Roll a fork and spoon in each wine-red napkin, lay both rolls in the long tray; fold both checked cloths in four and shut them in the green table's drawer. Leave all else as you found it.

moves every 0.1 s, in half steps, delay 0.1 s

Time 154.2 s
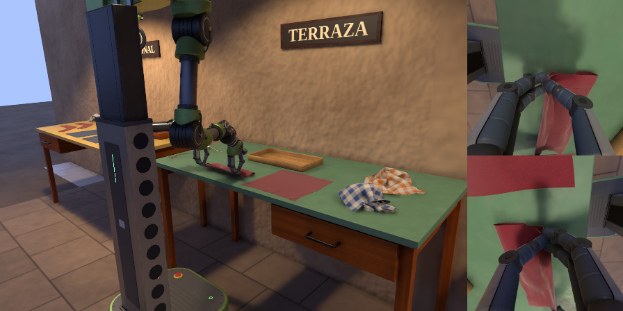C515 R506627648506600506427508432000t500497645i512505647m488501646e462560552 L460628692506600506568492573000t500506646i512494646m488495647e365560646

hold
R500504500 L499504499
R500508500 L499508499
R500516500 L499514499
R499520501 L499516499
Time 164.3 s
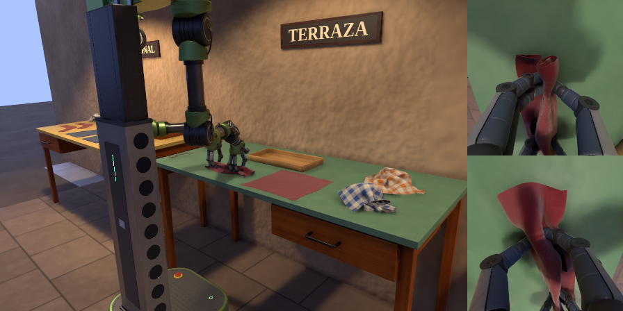C515 R507633671500600500429500430018t500476644i512503647m488518645e470564577 L476633697500600500570500572003t500513646i512492647m488493648e385564653

R499488499i500489496 L499490499
R499482499t500509498m500499500 L499482499t500492497i500507497m500507497
R497476497t500509498m500498500 L499476499t500491497m500508497
R497474497t500508498 L499474499i500508496m500508496
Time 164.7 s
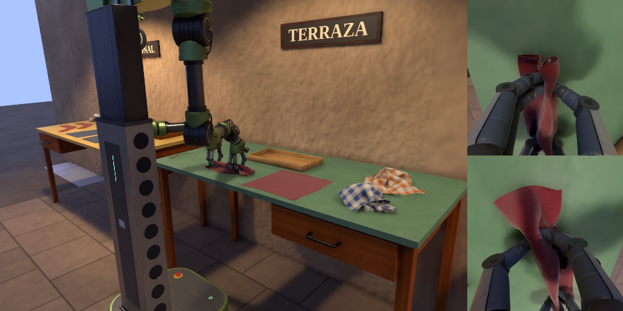C515 R507631671500600500429500430012t500479644i512500647m488517645e470564577 L476632696500600500570500572002t500512645i512492647m488494647e384564653

R497474497m500498500 L497474500t500490496i500509496m500509496
R500474497t500508498m500498500 L499472501t500489495
R500476497 L499476501t500488495i500510496m500510495
R500480497 L500480500
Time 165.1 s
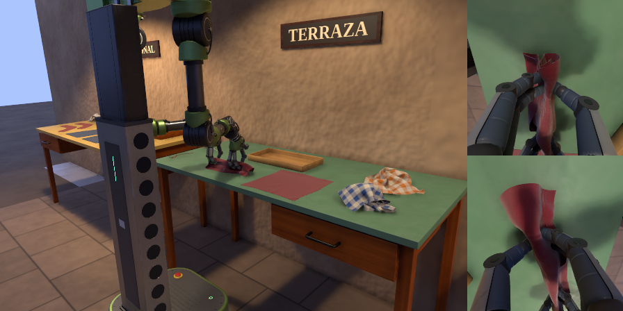C515 R507627671500600500429500430010t500481644i512501647m488516645e470564576 L476627697500600500570500572002t500512645i512492647m488494647e384564653

R499486499t500507498m500498499 L499486499
hold
L499496499
hold
